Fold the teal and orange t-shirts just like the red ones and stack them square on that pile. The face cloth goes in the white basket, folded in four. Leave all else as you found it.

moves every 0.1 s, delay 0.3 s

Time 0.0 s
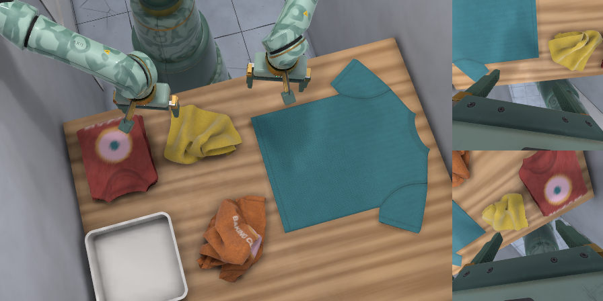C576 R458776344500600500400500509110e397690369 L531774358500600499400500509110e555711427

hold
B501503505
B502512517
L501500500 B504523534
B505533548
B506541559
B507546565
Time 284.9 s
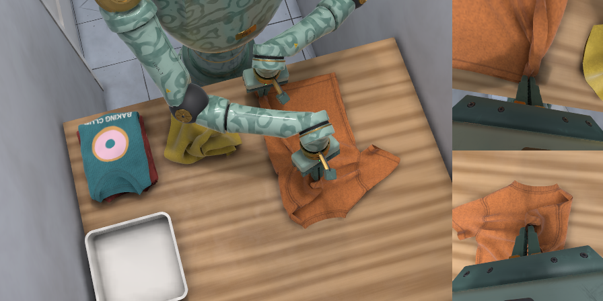C576 R561814313518594470416499446004e480766345 L527822373499600497403498475003e581776423

R502510501 L500503501
R501503500500498500500
R500500500
hold
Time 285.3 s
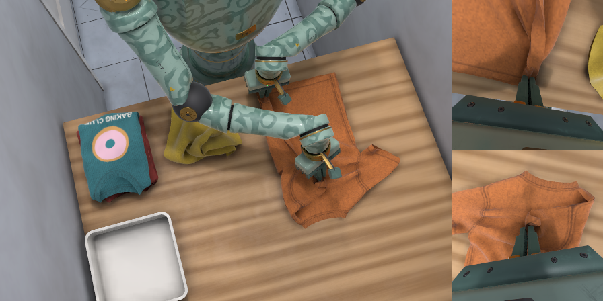C576 R565824314521593470423497436004e482765346 L528825373498600496403497475003e581776425

R500500501500500500515 L500500500500500500516
R502498502 L503498501
R506497505500501499513 L507497502500500500511
R511497508500502497500 L513497504501500499500
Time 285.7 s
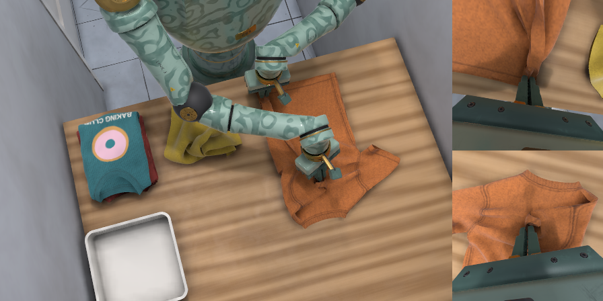C576 R565824314522593471424497435004e483765346 L528825373498600496403497475004e581776425

R514499510500503496500 L517499505501500498500
R515500511500503494500 L519500505501500497500
R516500512500503493500e506499505 L519500506501500497500
R517500513500503495500e510496505 L518500506501500497500
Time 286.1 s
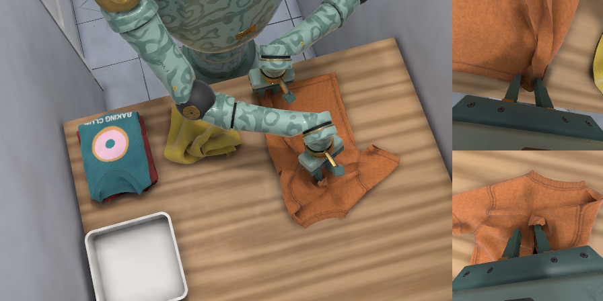C576 R568823317524593470423499436029e484765347 L532824374499600496403498475028e584776426

R518499513 L518500505
R516499513 L517500505
R514499511 L516499504500500499500
R509497507500500500497 L513497503
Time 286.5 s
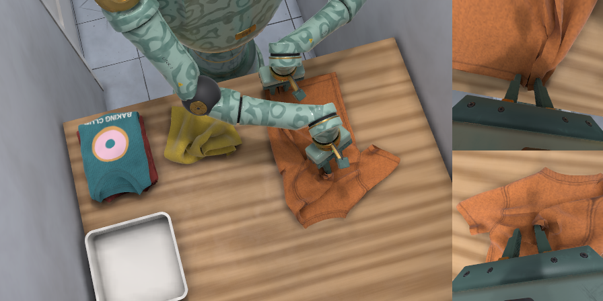C576 R575824321529591469420505440029e488764350 L540824376503600497403502475028e588774429

R505493504500500500490 L512494501500500499500
R503487503 L511488498
R503482502500500499510 L510484496499500499500
R501483501 L507484496
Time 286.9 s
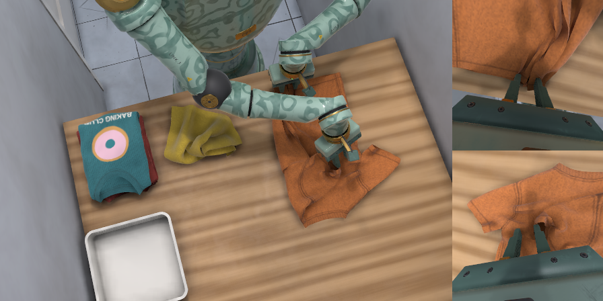C576 R580823325529591469420505440019e493762353 L546824377503600497403503475028e593772432

R500487500 L504487496
R500492500 L502493498
L501497499
hold
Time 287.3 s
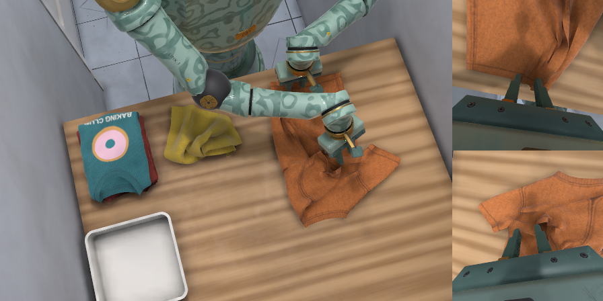C576 R581817326530590469420506440029e493762352 L550818376504600496403503475028e596770431

hold
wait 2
R496498499500496502503 L498499500
R492496496500492504510 L497499499500500499496
R487494493501488505500 L495498497
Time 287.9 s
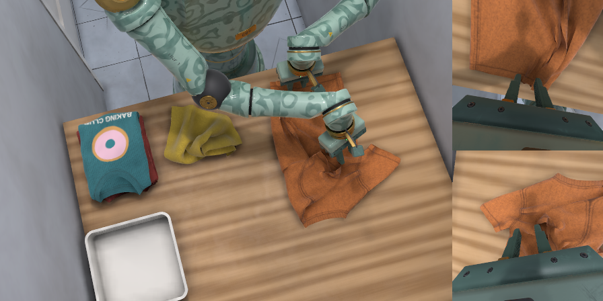C576 R581815326529590469420505440029e493762352 L550817375504600496403503475028e597769430

R484494491502485507507 L493498496501500498495
R483494490502484508500 L493498496501500498500
R483494490501483508507 L493498496501500498497
R482495490501483508500 L493499496501500498500
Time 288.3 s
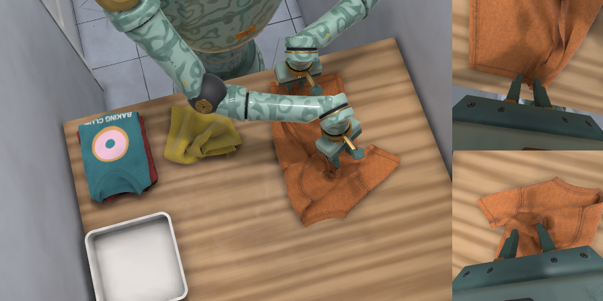C576 R578813324528592473428502430046e491762350 L549816374506600496403504475021e596769429

R482496491501483508507 L493499497501500498497
R482497491502483508500 L493499497501500498500
R481498491502483508505 L493499498501500498497
R481499491502483507500e490495486 L492500498
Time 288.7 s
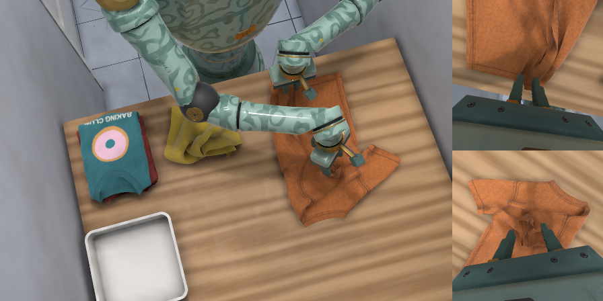C576 R571812320524595480445496417053e487761344 L546816373508600498403508475019e593770424

R480500490501483505506 L491500498
R479500490502482504500 L491500498
R478501490502482505505 L490500497500500500496
R479502490502482505500 L490501497
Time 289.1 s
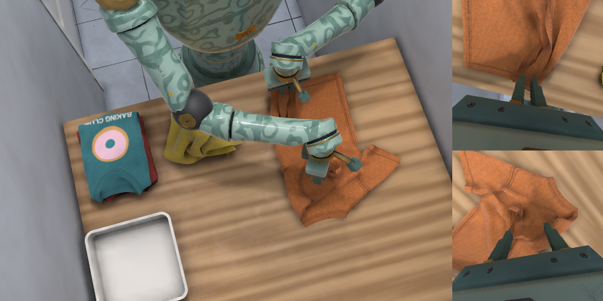C576 R564811316517598488468494406065e483760339 L543816372511599499404510475013e590770421

R480503490502483505505 L491502498
R481503491503483504500 L492502499
R484503493502483504505 L493503499
R488504496502484504500 L495503499
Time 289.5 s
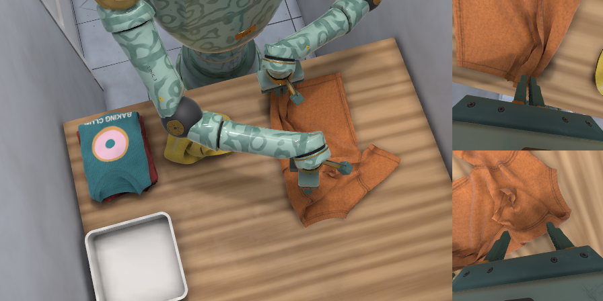C576 R554812312513599495497495400081e477759335 L539816371511599499404510475007e588771418

R492507498502486504500 L497504499500500500503
R495515499501491502500 L499508500500500500503
R497523500500497501500 L500512501500500500503
R498524500 L500513501499500500497
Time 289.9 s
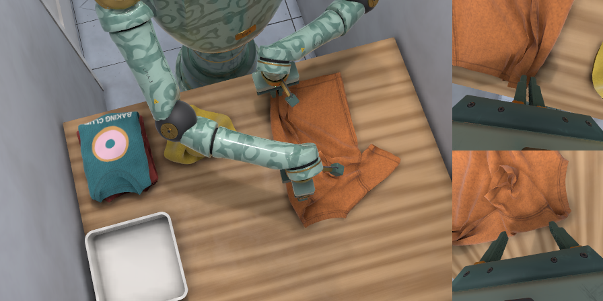C576 R548813309508600501521499402086e474758332 L536817370511599499404510475007e585771417

R500519500 L500510500
R500511500
hold
R499500500500500500497 L500500500
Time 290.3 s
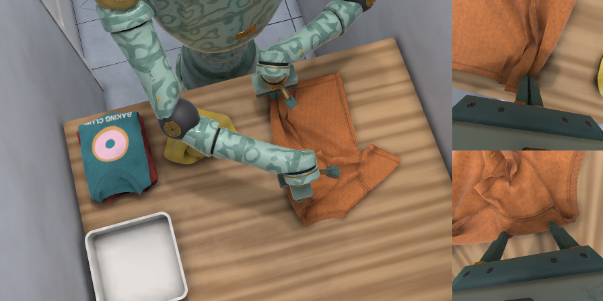C576 R547822309506600502526500403086e476759334 L536822370511599499404510475003e584773419

R500499501500500500509
hold
hold
hold
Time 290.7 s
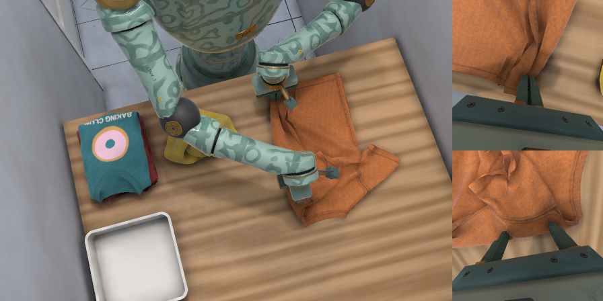C576 R546824309506600502526500403084e476759335 L536823370511599499404510475003e584773419

R499501500 L500500501
R500502500 L500501501
R500503500 L500502500
R500503501 L500503500
R500503500 L500503500
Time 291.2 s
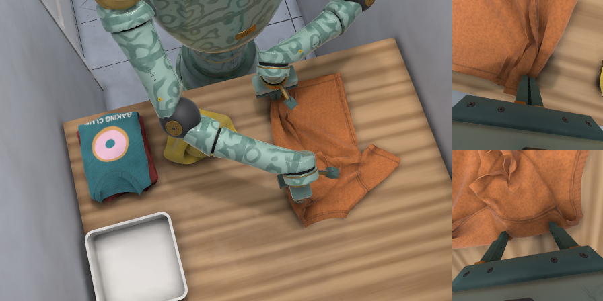C576 R547824309506600502526500403085e476759335 L536823370511599499404510475003e584773419

R500503500 L500503501
R500503500 L500503501
R500503501 L500503500
R500503500 L500503500
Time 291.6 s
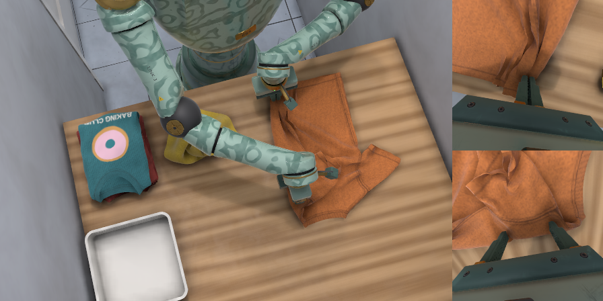C576 R547826309506600502526500403085e477759335 L536824370511599499404510475003e584773420

R500503500 L500502500
R500503500 L500502501
L501502500
L501503500
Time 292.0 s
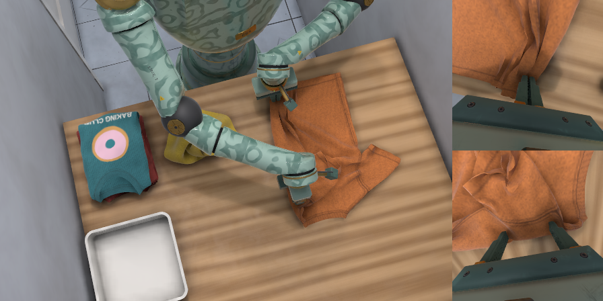C576 R547827309506600502526500403085e477760335 L537826370511599499404510475003e584773420

R500503501 L501503500
L498503500
L495502498
L493502497
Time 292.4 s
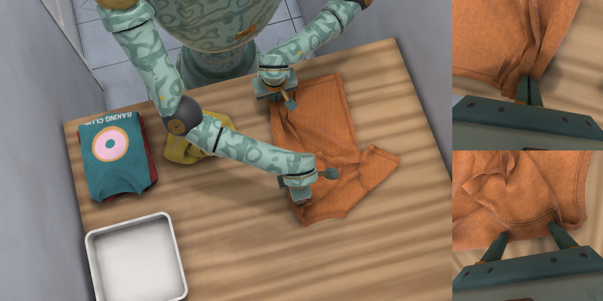C576 R547827309506600502526500403085e478759335 L537827370511599499404510475003e584773420

L491503497
L491503497
L491503498
L491503498
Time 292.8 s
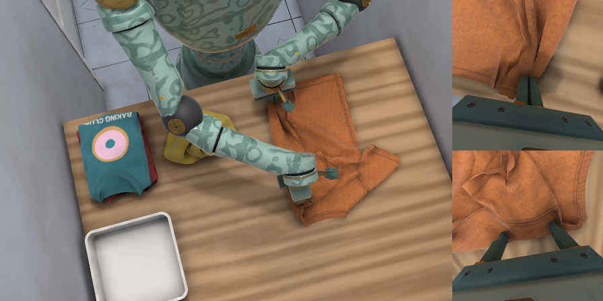C576 R547827309506600502526500403085e478759336 L535827369511599499404510475003e582774419

L490503498
L490503498
L490503497
L492503498
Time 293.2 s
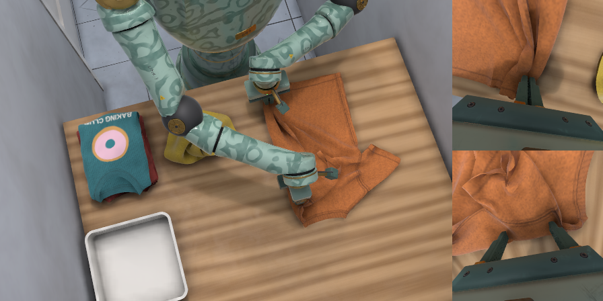C576 R547827309506600502526500403085e478759336 L531827368511599498404511475003e579774418

hold
hold
hold
hold
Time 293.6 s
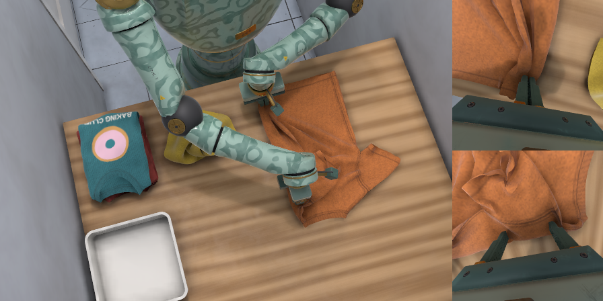C576 R547827309506600502526500403085e478759336 L528827367511599498404511475003e576774416

hold
L499502501501500501509
L500502501
L502503501501500500514
L505502502500500500500
L506502502500500500509
L506502502
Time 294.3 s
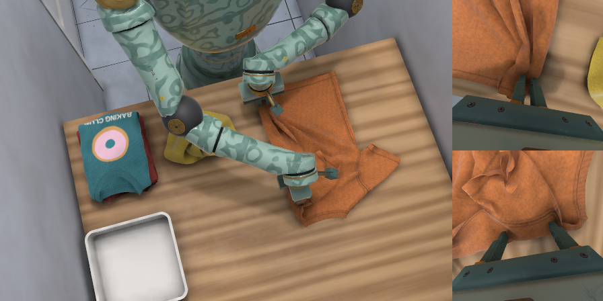C576 R547827309506600502526500403085e478759336 L528827367511599499404510475011e576774416

L506502501500500500509
L507502502
L506502501500499500509
L507502502
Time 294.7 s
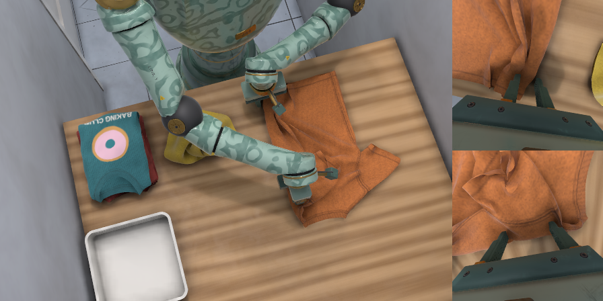C576 R547827309506600502526500403085e478759336 L530827368511599499404511475030e578774417

L505502501500500500509
L507502501
L506503501500500499509
L507502502
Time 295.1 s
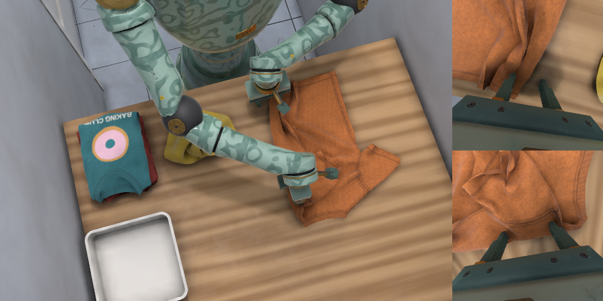C576 R547827309506600502526500403085e478759336 L532827368510599499404509474049e580774418

L506502501500500499509
L507502502
L506503501
hold
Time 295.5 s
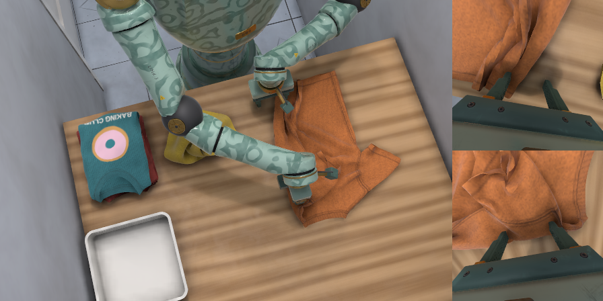C576 R547827309506600502526500403085e478759336 L534827369510600499404509475066e581774419

L506502501
hold
R499503500
hold
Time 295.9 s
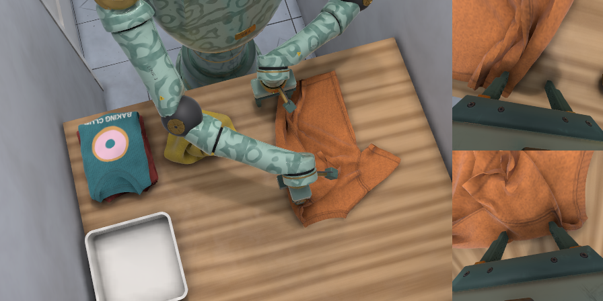C576 R547827309506600502526500403085e478759336 L535827369509600499403508475076e583774420

L503503501
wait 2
L503503501500500500500
L503502501500499503500
L503501501499499506500
L501500500498500507500
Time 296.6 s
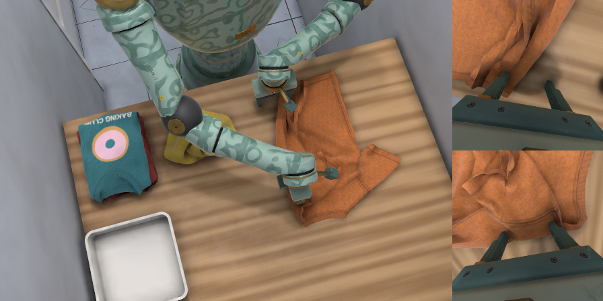C576 R547827309506600502526500403085e478759336 L536827369509600498404508475075e583774420

L501500500498500505500
hold
L500501500500500501500
hold
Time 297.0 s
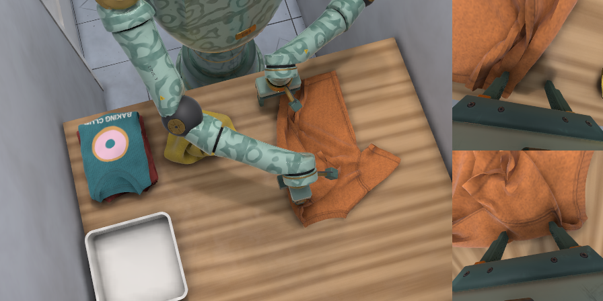C576 R547827309506600502526500403085e478760335 L537827370502600497403501474075e586773423

hold
hold
L500502500
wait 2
L498502499
L493502498
L489501497
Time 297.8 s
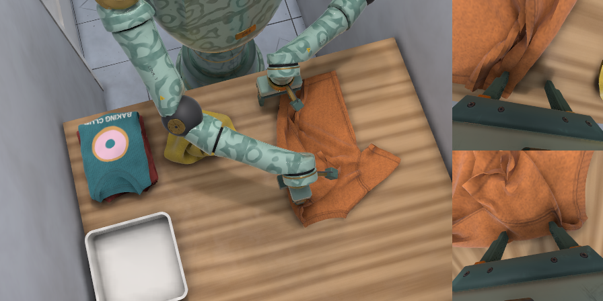C576 R547827309506600502526500403085e478759335 L537827369500600496403499474075e587773424

L487501497
L487502497
L487501497
L487501497
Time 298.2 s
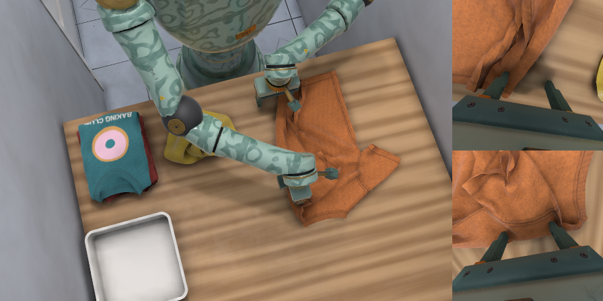C576 R547827309506600502526500403085e478759335 L535827369501600496403500474075e585774422

L487501497
L487501497
L488502497
L487501497
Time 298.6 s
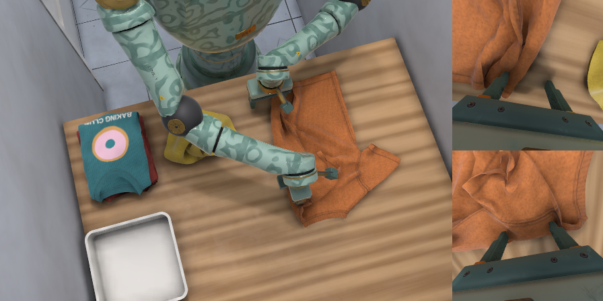C576 R547827309506600502526500403085e478759335 L530827368501600496403500474075e581774420

L487501497
L487501497
L488501497
L490501498
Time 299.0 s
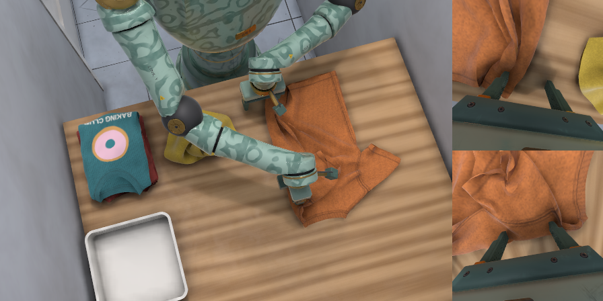C576 R547827309506600502526500403085e478759335 L526827366501600496403500474075e578775418

hold
hold
hold
R500494500 L499492500
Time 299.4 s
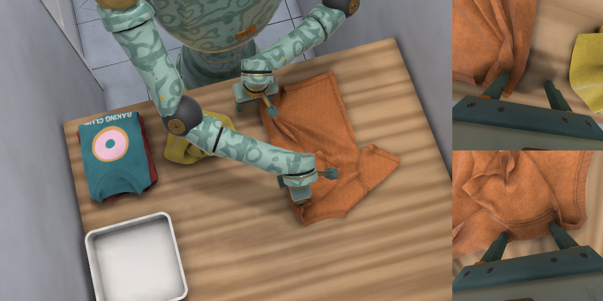C576 R547827309506600502526500403085e478759335 L521827365501600496403500474075e574775416

R500485500500500500497 L499483500
R499478500 L500476499499498500500
R498477501 L502476498499496499494
R496481501499500500500 L508479494498494498500
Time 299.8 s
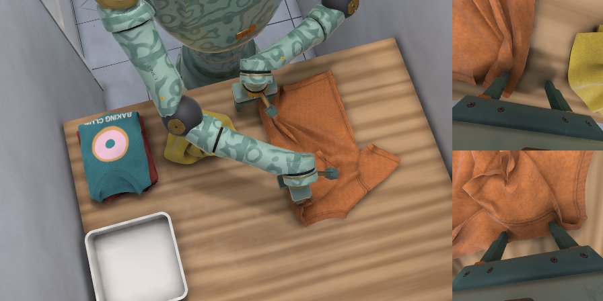C576 R547827309506600502526500403085e477759335 L521826365500600496403500474075e574775416

R494487500499500500497 L516484489498491496496
R490491499499500500500 L524488484497490496500
R487493500499500499500 L530490480497490496495
R484495501 L536491477497490495500
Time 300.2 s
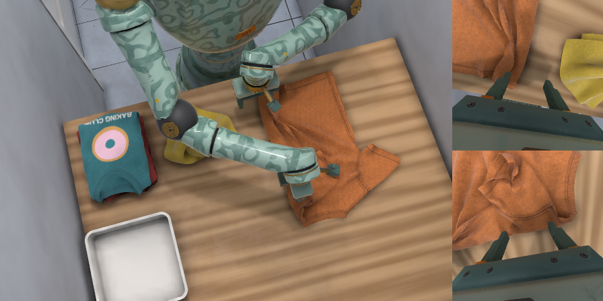C576 R546818309507600501526499403082e474759333 L522816364502600494405500469069e575774414

R483495501499500500495 L540491475497489495496
R482495500499500500500 L542493475496490495500
R481496501499500500500 L543494475496490496496
R481496501499500500500 L544495476496490496500
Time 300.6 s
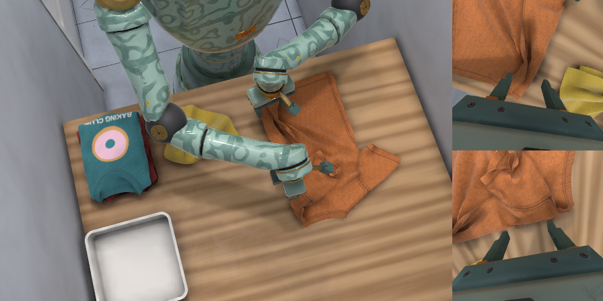C576 R541815309508600499526497403079e468760332 L534812356509599491410504456060e580771411

R482496501499500500495 L543496478496490496496
R483496501499500500500 L540498482497492496500
R483495502 L538499485497494498496
R483494502499500500500 L537501487
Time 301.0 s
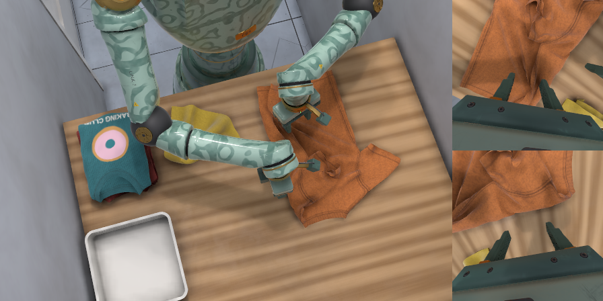C576 R534813310508600498525496403074e459761331 L549809346515598488417506444052e586766409

R483494502499500501497 L538502488498498501497
R483494503499500501500 L540502489498499502500
R483495504499500501500 L540503491498499502497
R483495504498500501500 L541503492498499502500
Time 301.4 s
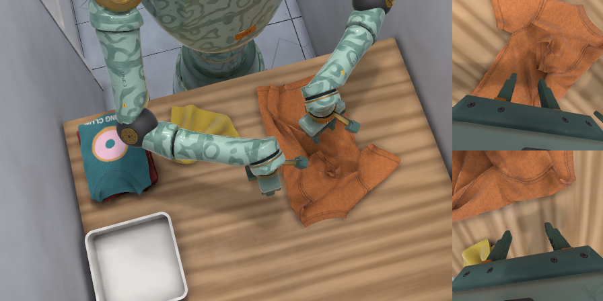C576 R527811310508600496525494403069e451762330 L566809338520597486424506435044e591763409

R483495504498500501497 L539504492498499502496
R483496505 L539505492498499502500
R484497505 L536506493498499501497
R484497505499500501500 L534507493497499501500
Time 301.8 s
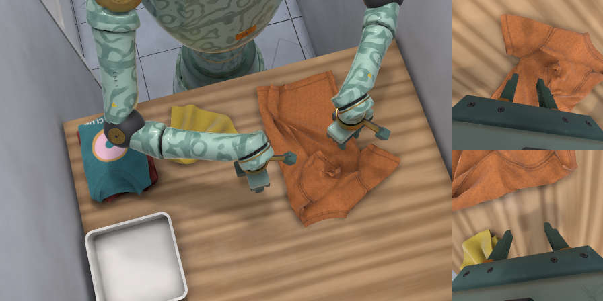C576 R519809312507600493525492404066e445761330 L584810333517597484425503434038e597760411

R485497505 L531509493
R486499506 L527515494498500501500
R487500506499500500497 L523520495499500501500
R490500505 L516521496
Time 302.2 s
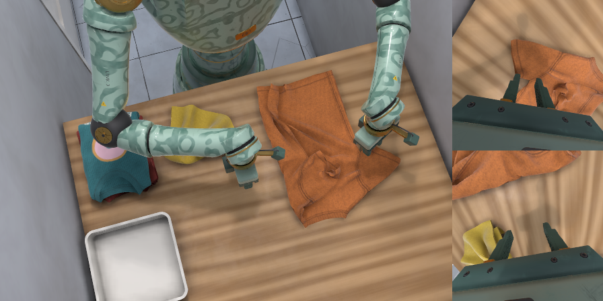C576 R513807314507599492525490404063e438760330 L599813329515597482426499433031e601757411

R493499504 L510519497
L505512499
R499500501
L499500500
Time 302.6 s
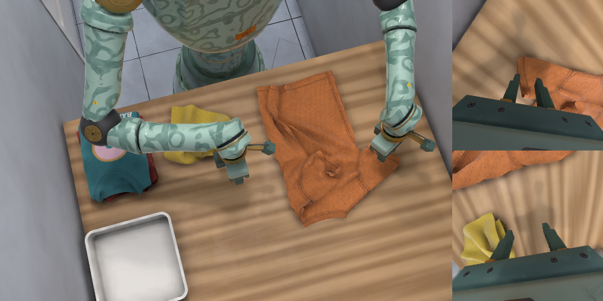C576 R507807316506599490525489404060e432759331 L609820327514597481426497433031e600756409

hold
L499500500
L501503501499498500500
L502505502498496501500
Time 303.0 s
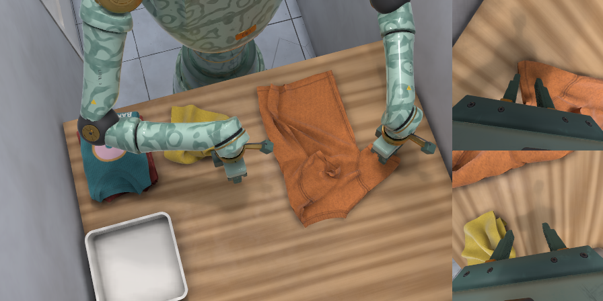C576 R507807316506599490525489404060e432759331 L611823326514597480426497433031e599757408

hold
L500501501
hold
hold
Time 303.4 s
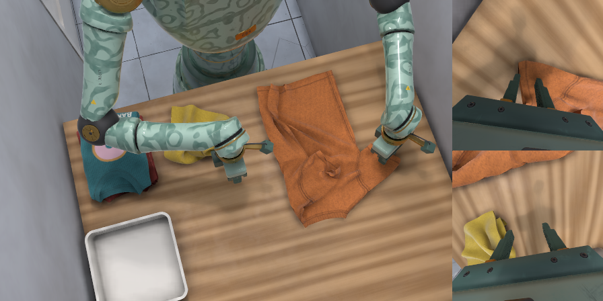C576 R507807316506599490525489404060e432759331 L611824327514597480427496431031e599757409

hold
L500500500
L500501500
L500502500
L500503500
L500503500
L500502500
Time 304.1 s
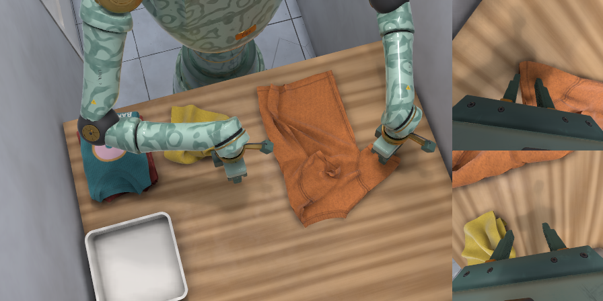C576 R507807316506599490525489404060e432759331 L611825327514597479429495430031e599757409

L500502500500500500497
L500502500500500500509
hold
L500502500500500500492
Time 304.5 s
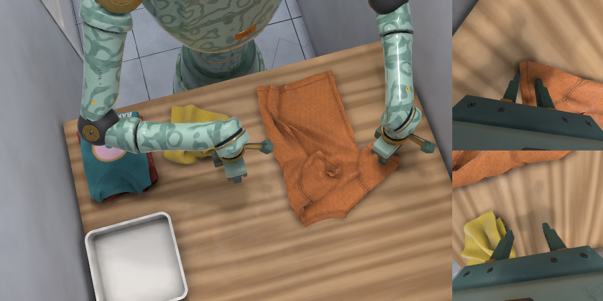C576 R507807316506599490525489404060e432759331 L611826327514597479429495430031e598757409

L500502499
L498502498500500500495
L498502498
L498502498500500500493
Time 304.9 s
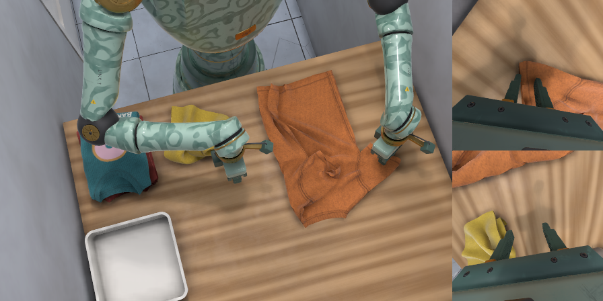C576 R507807316506599490525489404060e432759331 L611827326514597479429495430022e598757408

L497502498
L497502497500500500497
L497502497
L497502498
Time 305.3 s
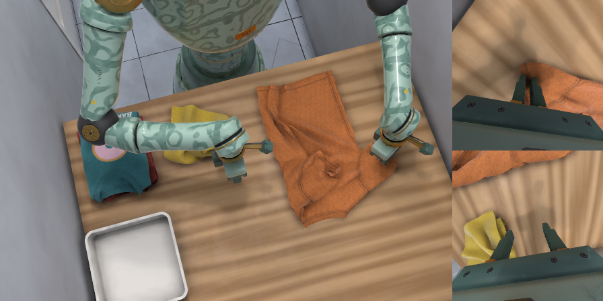C576 R507807316506599490525489404060e432759331 L611827325514597479428495430011e597757407

L498502499
hold
hold
hold
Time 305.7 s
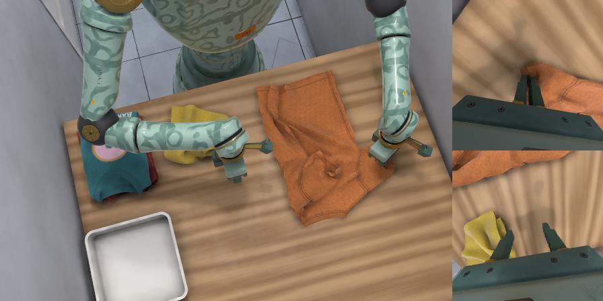C576 R507807316506599490525489404060e432759331 L610827324514597479428495430006e596757406

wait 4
L500503500
hold
hold
L500502501
hold
hold
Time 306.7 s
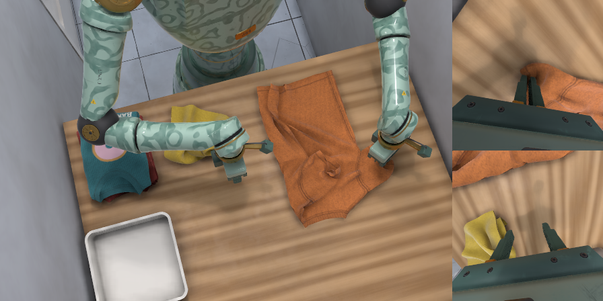C576 R507807316506599490525489404060e432759331 L609827324514597479428495430006e596757406

L500503501
hold
hold
hold
hold
hold
L500502501
hold
L500503501
hold
hold
hold
hold
hold
hold
hold
hold
L500502501
hold
L500503501
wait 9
L500502501
hold
L500503501
hold
hold
hold
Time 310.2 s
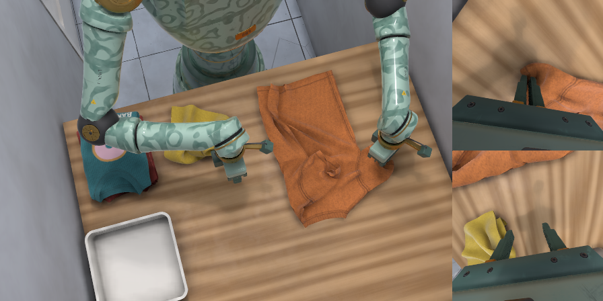C576 R507807316506599490525489404060e432759331 L609827324514597479428495430006e596757406

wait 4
L499496500500502500500
L497489500500505499500
L494480498499509498495
L490474497499512498500
L487474496500512498500
L484475495500512498500
